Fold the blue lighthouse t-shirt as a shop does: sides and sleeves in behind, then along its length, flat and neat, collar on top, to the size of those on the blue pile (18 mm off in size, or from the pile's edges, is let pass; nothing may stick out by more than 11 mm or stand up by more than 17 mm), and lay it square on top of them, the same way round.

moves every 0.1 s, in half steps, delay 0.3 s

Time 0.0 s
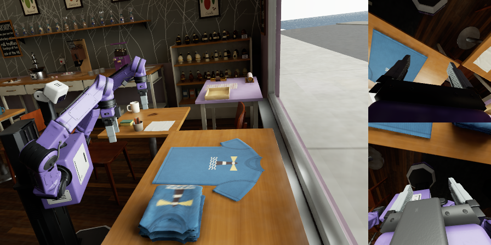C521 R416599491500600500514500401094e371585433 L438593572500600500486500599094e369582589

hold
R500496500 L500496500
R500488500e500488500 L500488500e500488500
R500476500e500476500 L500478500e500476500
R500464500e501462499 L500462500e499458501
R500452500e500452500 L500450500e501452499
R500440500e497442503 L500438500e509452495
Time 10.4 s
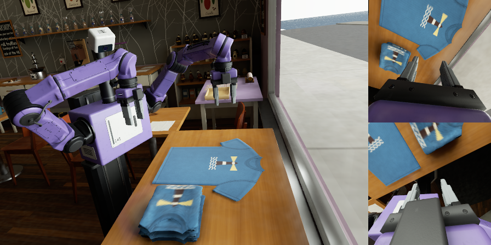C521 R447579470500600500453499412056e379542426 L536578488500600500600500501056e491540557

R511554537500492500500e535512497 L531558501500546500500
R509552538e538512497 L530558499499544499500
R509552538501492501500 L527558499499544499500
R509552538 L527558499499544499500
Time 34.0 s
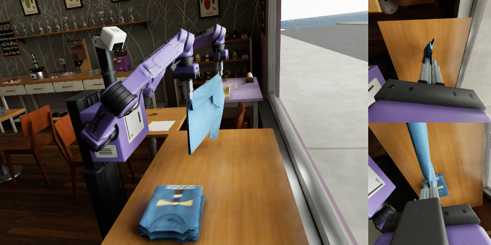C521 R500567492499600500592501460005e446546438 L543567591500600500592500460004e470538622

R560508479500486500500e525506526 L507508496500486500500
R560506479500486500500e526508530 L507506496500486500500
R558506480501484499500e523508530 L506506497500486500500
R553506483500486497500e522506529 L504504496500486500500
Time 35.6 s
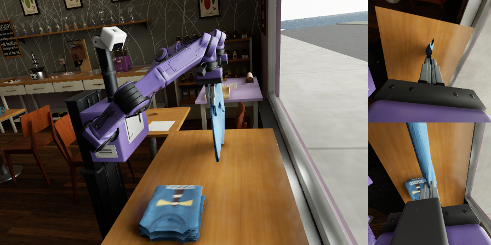C521 R519574485500600500598500480005e452549442 L541574591500600500598500480004e466538627

R459532509501500504500 L459532509
R459532509e488514470 L459532509501500504500e482516536
R459532506 L460532508e486524541
R460534508500500503500 L460532508e492532544
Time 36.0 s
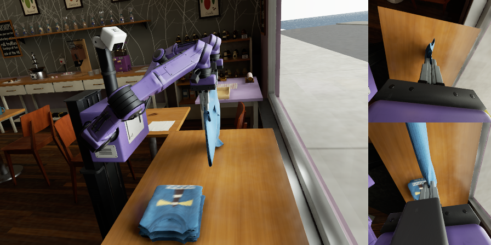C521 R513579486499600500598501479005e450550438 L535579592499600500598501480004e463539632

R460534508 L460534508500500503500e493538545
R459532509501500504500 L459534509500500503500e495542547
R459532509 L459534509501500504500e496544542
R459532509 L459532509e498546541
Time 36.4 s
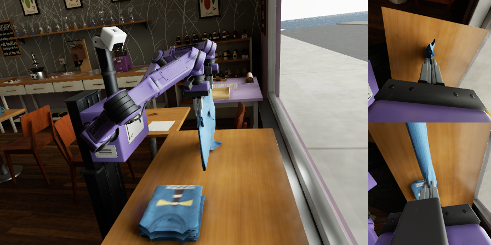C521 R506585487498600500598502479005e447552433 L528585593498600501598503479004e460543639

R460534508500498503500 L459532509501500504500e496548540
R460534508500498503500 L460532508e495548538
R459532509501500504500 L459534509e495550535
R459532509501500504500 L459534509500498503500e495552532
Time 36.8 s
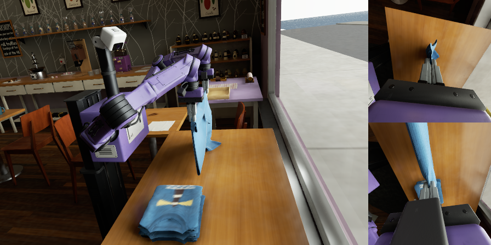C521 R499590489496600501598504479005e445554429 L521591595496600501598504479004e459550647

R457532508 L459532509501498504500e495550530
R457532508500500503500 L459532509e494548525
R457532508500500503500 L460532508501500504500e491544525
R460532508501500504500 L459532509e488542522
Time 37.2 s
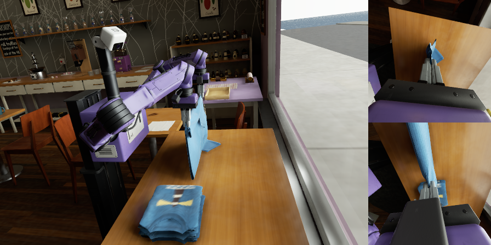C521 R492596490495600501598506479005e443556426 L514596596495600501598505479004e458559653

R460532508 L459532509501500504500e488544522
R459532509501500504500 L459532509501500504500e487544521
R459532509 L460532508501500504500
R459532509501500504500 L460532508501500504500
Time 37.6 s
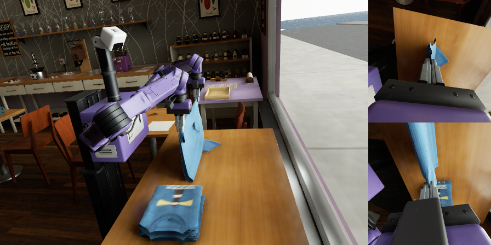C521 R485602492493600501598507479005e441558423 L507602598493600502598507480004e457567658

R460532508 L457532508500500506500
R457532508501500504500 L457532508
R457532508500500506500 L459532509501500504500
R459532509 L459532509501500504500
